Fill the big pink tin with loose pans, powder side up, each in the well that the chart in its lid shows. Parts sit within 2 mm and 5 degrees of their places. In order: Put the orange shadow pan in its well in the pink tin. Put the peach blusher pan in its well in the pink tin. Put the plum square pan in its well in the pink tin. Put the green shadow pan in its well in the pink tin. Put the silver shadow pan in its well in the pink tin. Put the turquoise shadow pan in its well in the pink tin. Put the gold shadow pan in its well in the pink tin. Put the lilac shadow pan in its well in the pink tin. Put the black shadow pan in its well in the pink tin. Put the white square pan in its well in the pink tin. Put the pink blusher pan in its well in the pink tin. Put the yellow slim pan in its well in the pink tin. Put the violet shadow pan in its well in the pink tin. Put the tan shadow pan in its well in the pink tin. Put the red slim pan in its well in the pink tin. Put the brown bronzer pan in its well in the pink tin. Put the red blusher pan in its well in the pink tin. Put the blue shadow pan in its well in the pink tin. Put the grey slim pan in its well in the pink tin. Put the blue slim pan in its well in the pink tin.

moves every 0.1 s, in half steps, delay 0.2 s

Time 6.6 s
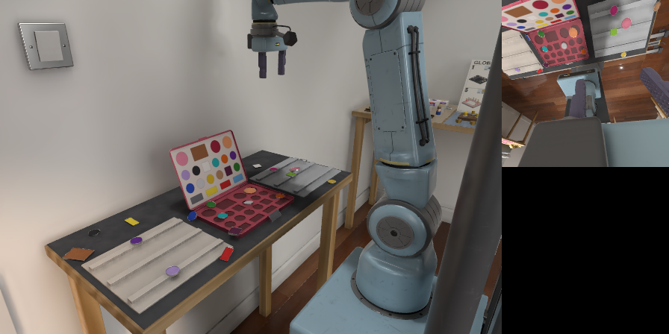C522 R512533471500600500563500578072e561492407

hold
R500506500
R500520500e500518500
R500536500e500536500
R500542500e500544500
R500538500e500542500
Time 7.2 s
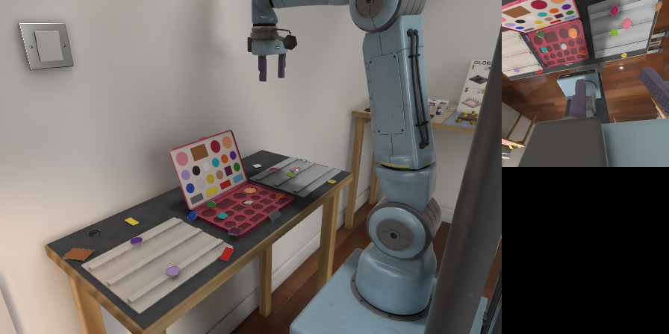C522 R512538471500600500563500578072e561495407

R500524500e500530500
R500510500
hold
hold
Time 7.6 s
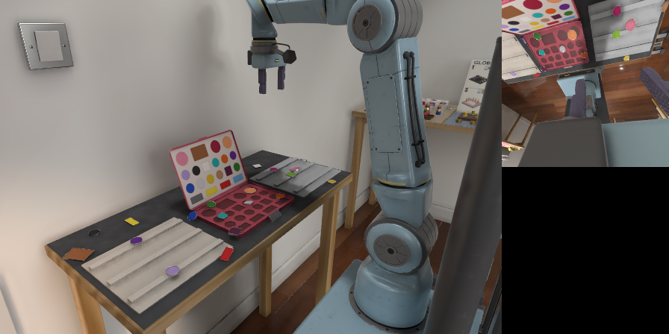C522 R512543471500600500563500578072e561502407

hold
R503520495500514500460
R506542490500530500500
R509564482500544500500
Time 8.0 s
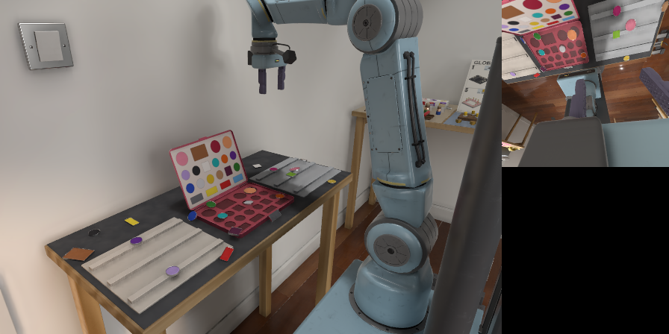C522 R513545471500600500566500575072e562501406

R511580479500556500500
R513592475500562500500
R514598474500568500500
R513596475500570500500
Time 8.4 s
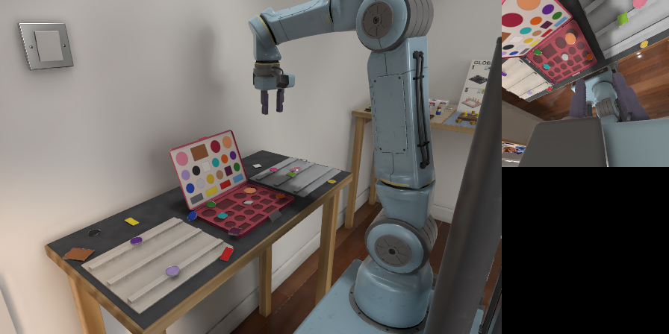C522 R515562467500600500590500544032e565500403

R513598475500570500500
R514600474500570500500
R514596474500568500500
R513594475500566500500
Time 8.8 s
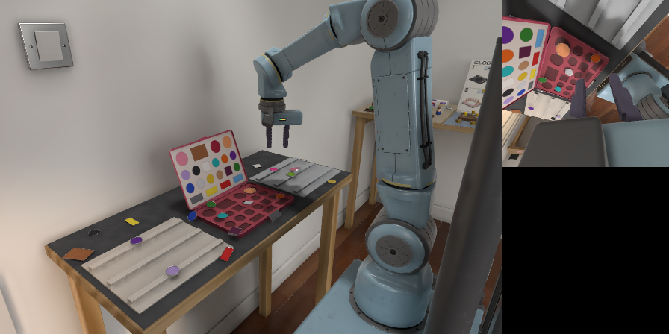C522 R518583461500600500600500495032e565500402

R511588479500558500500
R507568485500538500500
R504550493500520500500
R501526498
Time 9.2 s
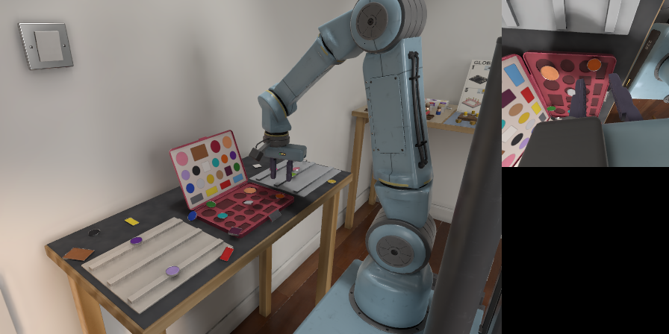C522 R520601456500600500590500455032e560501405

R500510500
hold
hold
R498510499498500499500
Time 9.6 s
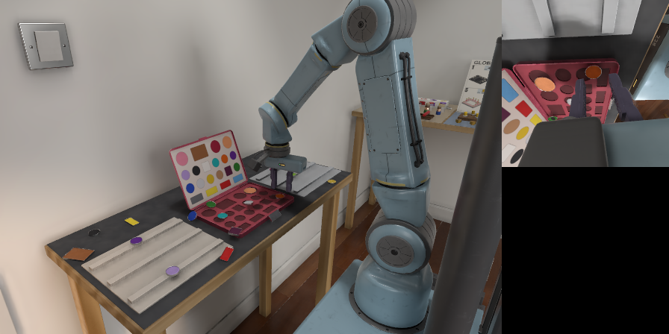C522 R520605456500600500588501452032e559502406

R497520501
R497524501
R500520500
R500514500
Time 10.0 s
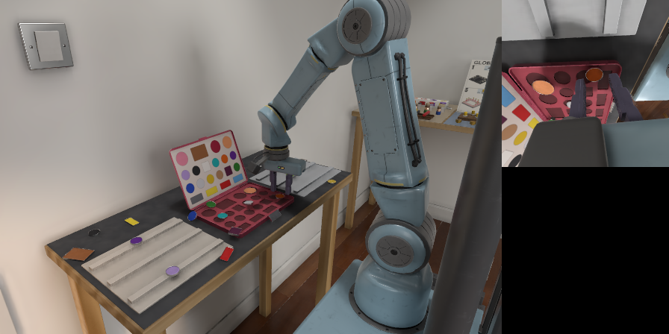C522 R520608456500600500588500452032e556503408

R499510502
hold
hold
R501500498500500500492
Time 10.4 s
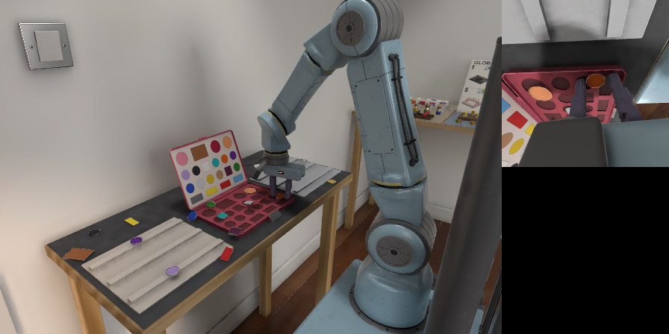C522 R520611456500600500588500452032e555503409

hold
R500500500
hold
R500500500500500500497
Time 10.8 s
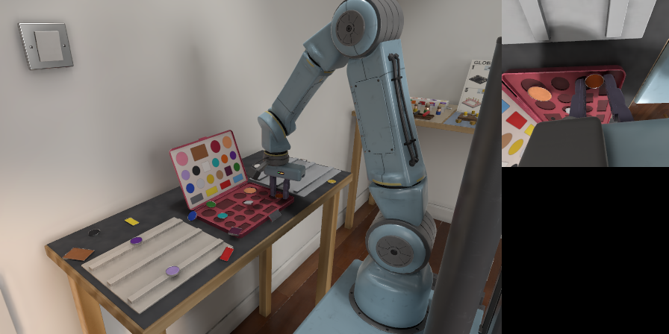C522 R520611456500600500588500452025e555503409

hold
R500496500
R500484500
R494470501
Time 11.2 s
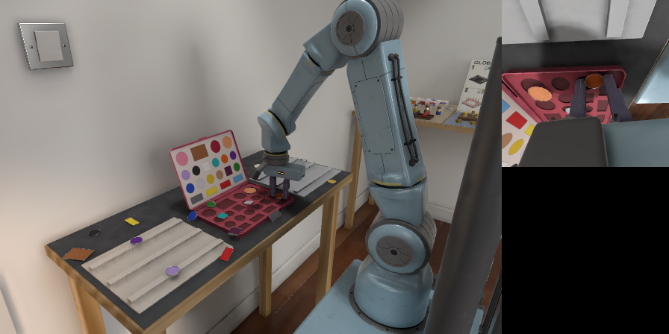C522 R520611456500600500588500452025e555503409

R472462499500496500500
R450462497500492500500
R433476494500490500500
R432492495500490500500
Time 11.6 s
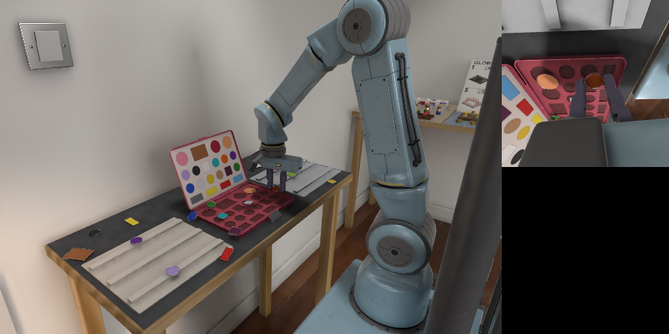C522 R514603456500600500589500455025e556502407

R450510497500492500500
R473520497500496500500
R488516500
hold
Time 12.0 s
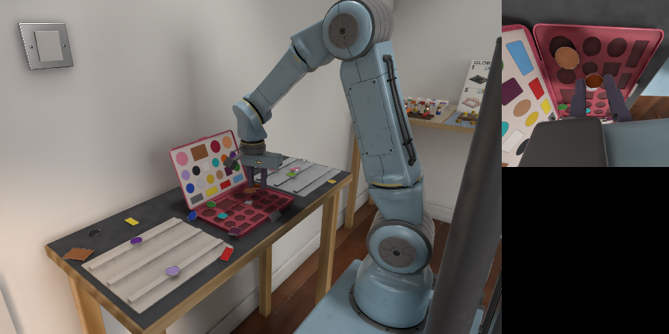C522 R504604455501600500592499460025e549505409

hold
hold
R502512501
R502524501497500501500
R502526501
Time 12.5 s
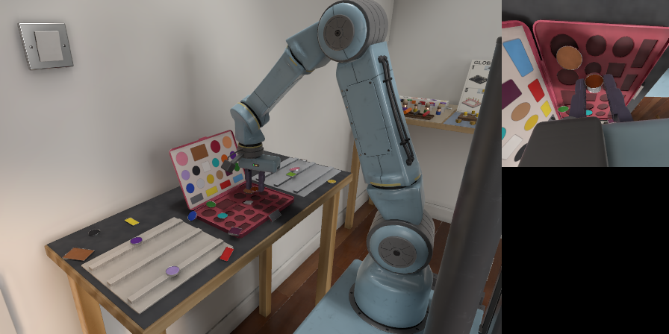C522 R503605455500600500592500460025e548505409

R502520501
R500514500
R500510500500500500503
hold
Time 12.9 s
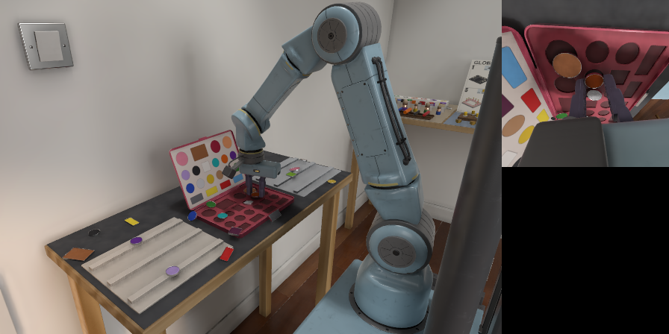C522 R503610455500600498592499460025e546506411

hold
R497496501
R497494501
hold
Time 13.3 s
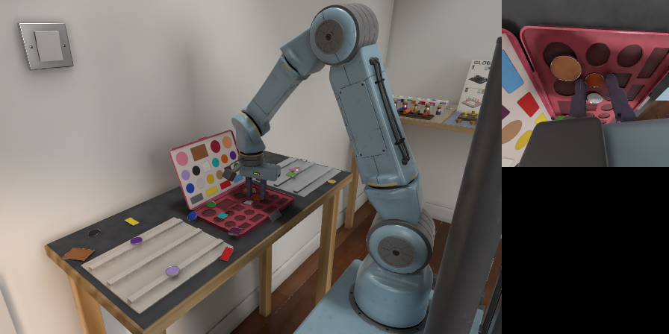C522 R503611455500600498592499460028e546506411

hold
hold
R499480502500498500513
R495462508500492500500
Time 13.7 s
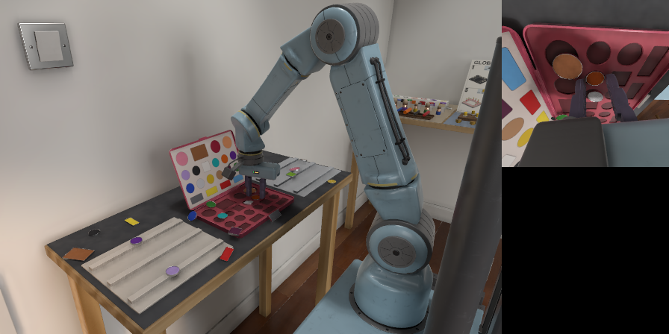C522 R503610455500600499592499460028e546506411

R484464525502478501500
R471476543502464501500
R473496540502466501500
R483510527502478501500
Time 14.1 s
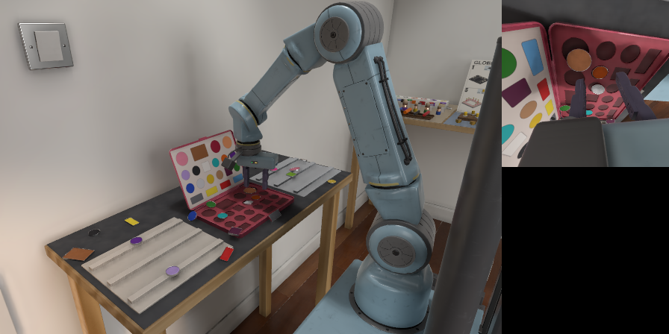C522 R500603461500600499597500475041e546506412

R491510514500488500500
hold
hold
hold
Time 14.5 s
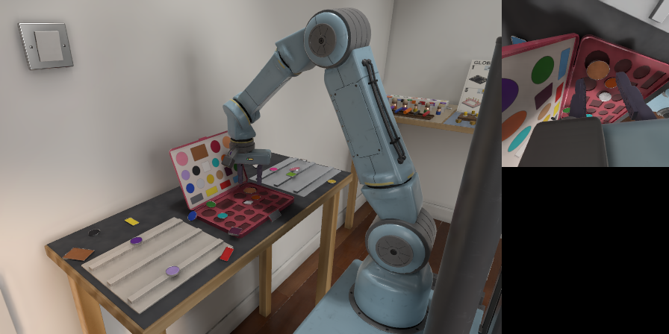C522 R497605464500600499599500486041e544508415

R501512498
R501522498
R500526500
R500520500
R500516500
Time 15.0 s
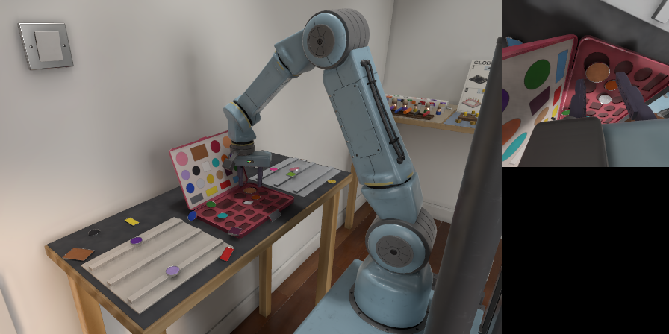C522 R497608464500600499599500486041e542509416

R500510500
hold
hold
R500500500503500499493
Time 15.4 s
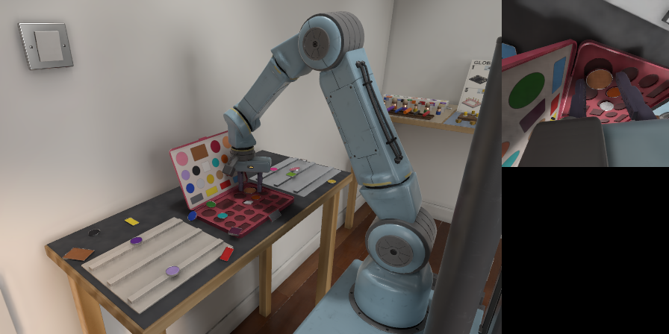C522 R497611464500600499599500486041e541509417

hold
R500500500500500500500
R502500501500500500497
R500500500500500500500
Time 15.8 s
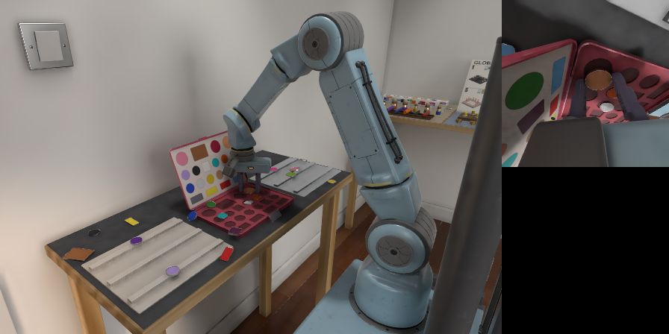C522 R497611464500600501599500486035e541509417

hold
R500498500
R500484500
R501472503500498500500
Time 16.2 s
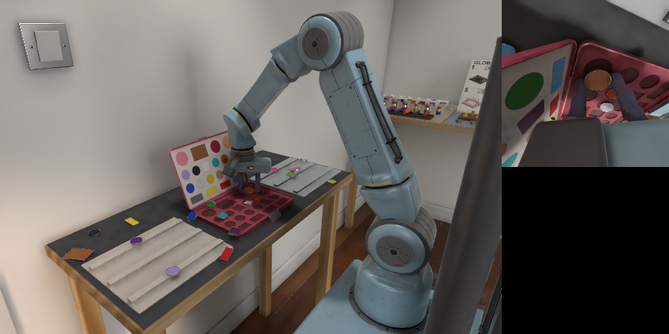C522 R497611464500600500599500486035e541509417

R501466506500486500500
R504468509500476500500
R504486509500476500500
R503506507500484500500
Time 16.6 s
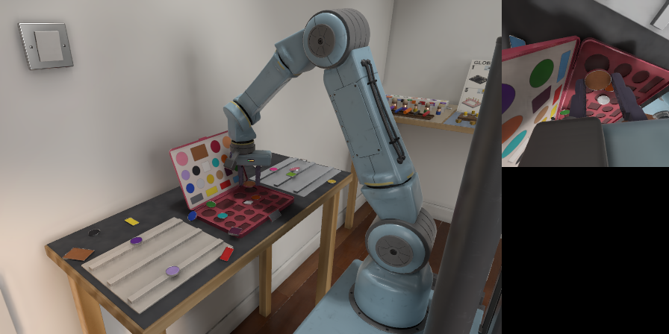C522 R498604465500600500600500495035e544508416

R501510506500492500500
hold
hold
hold
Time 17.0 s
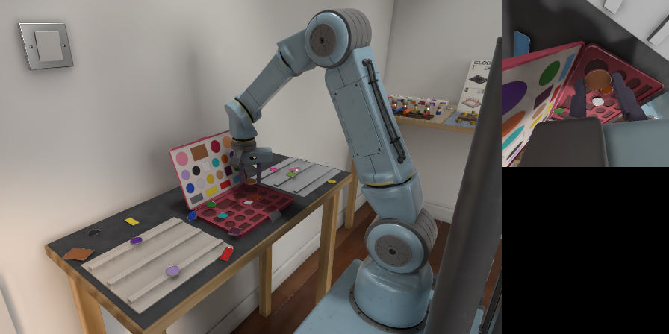C522 R498605467500600500600500503035e544508417

R500512500
R500524500
R500526500
R500520500
R500514500
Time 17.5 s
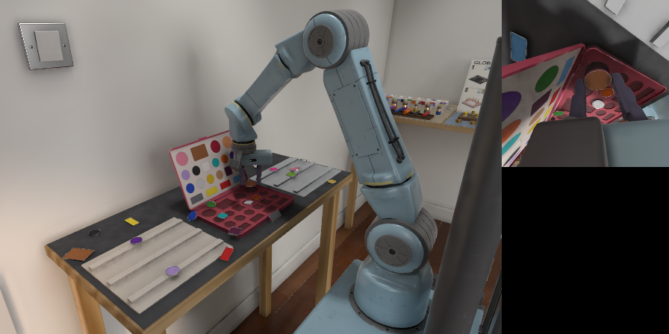C522 R498608466500600500600500503035e542509418

R500512500498500499503
hold
hold
R500498500
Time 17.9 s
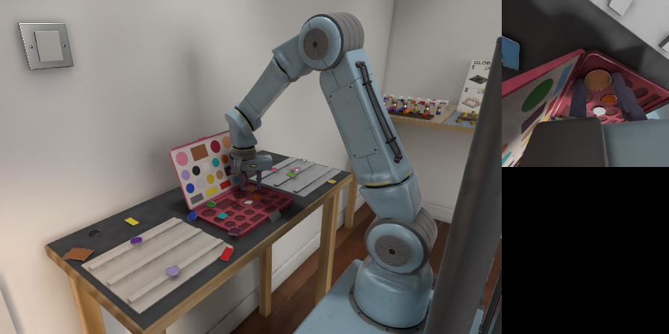C522 R498611466501600500600500503037e541510419

R498494499
hold
hold
hold
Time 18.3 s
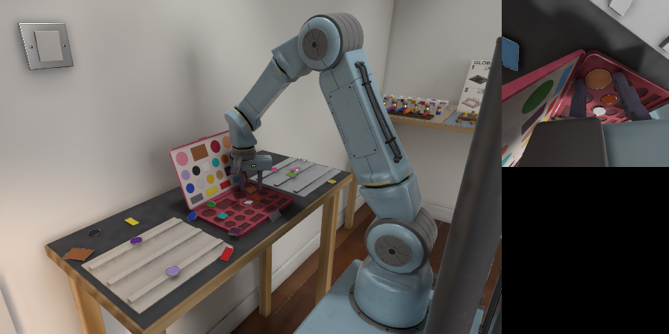C522 R498610466500600500600500503038e542510419

R499478497500498500493
R499458490500492500500
R496458457502474501500
R494472423500456500500
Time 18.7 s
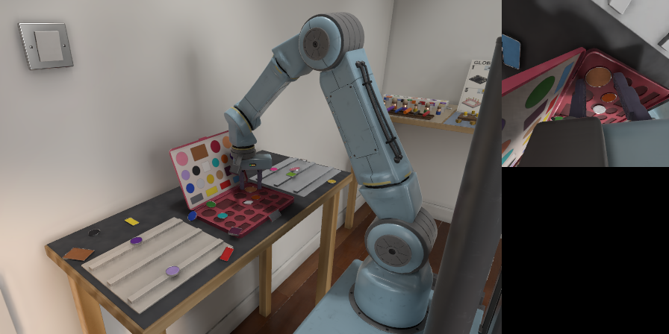C522 R498607466500600500600500504032e544508417

R494484400500444500500
R494490390500436500500
R493492387500434500500
R492494389500436500500
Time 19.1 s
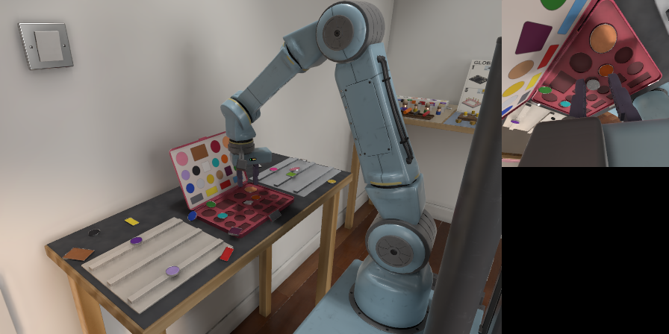C522 R497602449500600500593500537031e551504407

R492494389500436500500
R492494389500436500500
R494494397498440499500
R494498404498444499500
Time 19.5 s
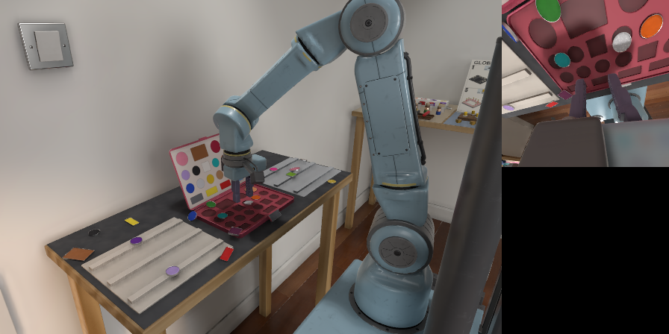C522 R495600425500600501565499576031e557501399

R497512434499462502500
R498524461499478502500
R498520485
R499506497500498500500
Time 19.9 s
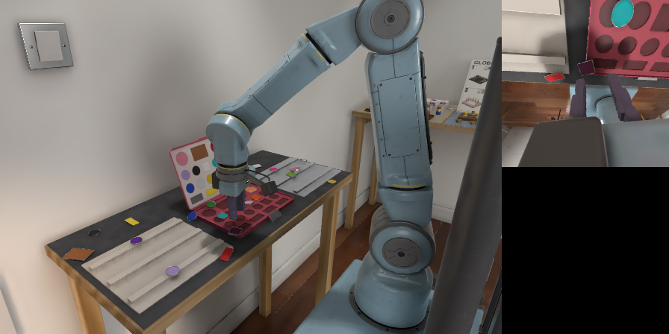C522 R494602407500600500534500594031e557501396

hold
R500500500
R500502500
R497512501
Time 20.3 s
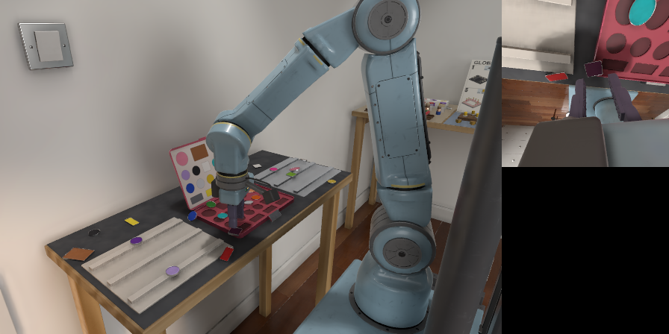C522 R494603406500600500532500595031e557501396

R496522502500498500500
R496526502
R499522502
R499516502
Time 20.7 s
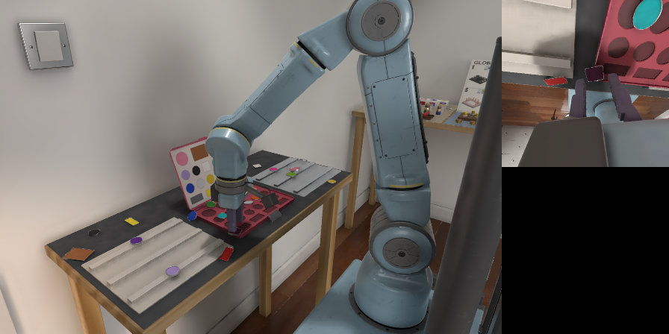C522 R493607407500600500531500595031e554502398

R500510500
hold
hold
R500500500500500500493
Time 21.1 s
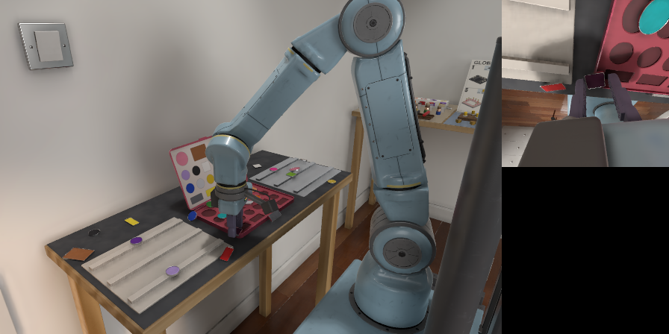C522 R493610407500600500531500595031e552502398

hold
hold
hold
R500500500500500500496
hold
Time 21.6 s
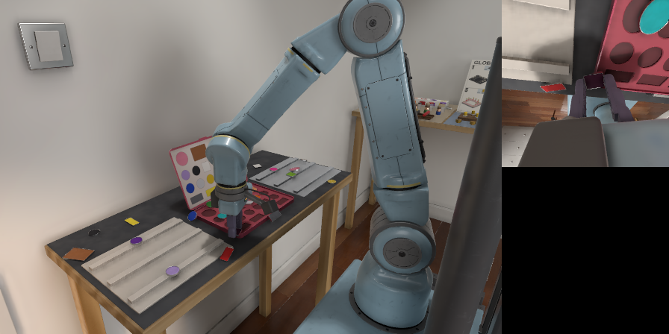C522 R493610407500600500531500595026e552502398

R500498500
R501482503
R504466509500502500500
R513464532500508500500
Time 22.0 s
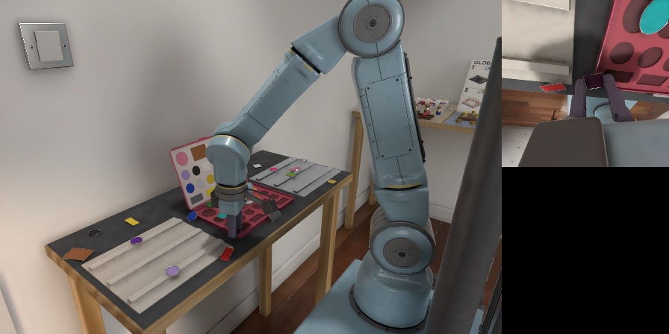C522 R493609407500600500531500595025e553502398

R525470558500514500500
R534482581498520499500
R541492592500524500500
R541498597500524500500
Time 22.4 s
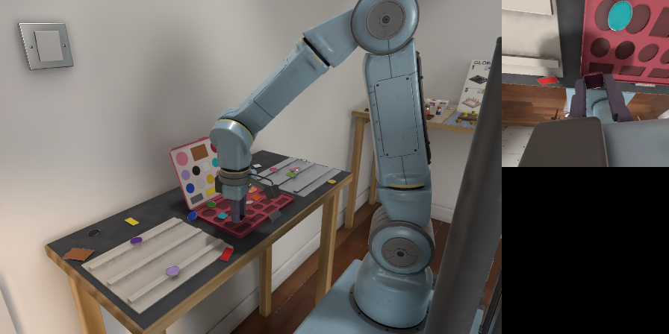C522 R497602416500600500538500592025e559501398

R540498594500524500500
R538500590501522498500
R535504579501520498500
R524516555500514500500
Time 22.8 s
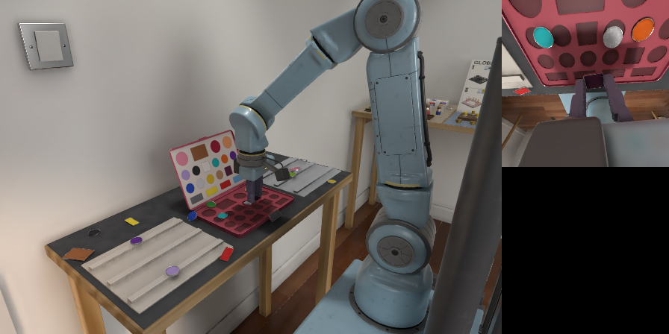C522 R506601436500600499554501584025e561501402

R513524532500508500500
R505518510
hold
hold
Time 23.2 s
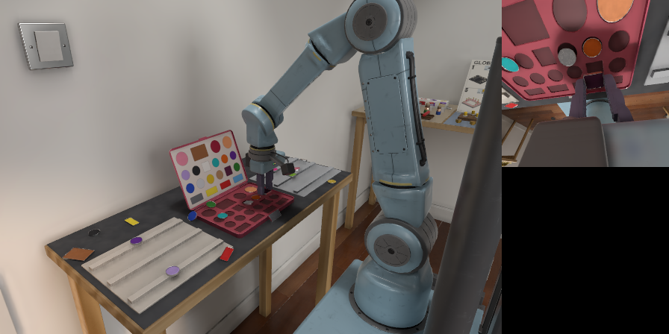C522 R511605446500600499562500579025e558502406

hold
R501512498
R504524498501502498500
R504526498
